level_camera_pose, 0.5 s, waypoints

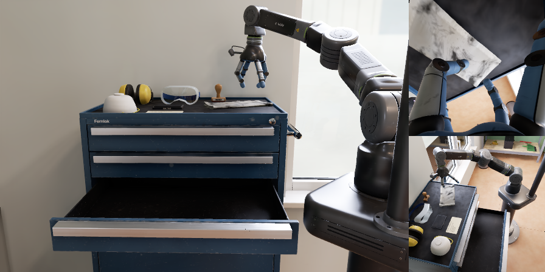R 181 99 1311, -4 100 8, 97 2 23, 46, tips 0 -31 147, 115 0 129, 0 31 147, -115 0 129. Camera 476, 0 23 97, 100 0 0
R545525578496600508597502523046t500500500i500500500m500500500r500500500

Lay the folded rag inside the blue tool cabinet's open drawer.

R551529578499600503595500531047r501500500
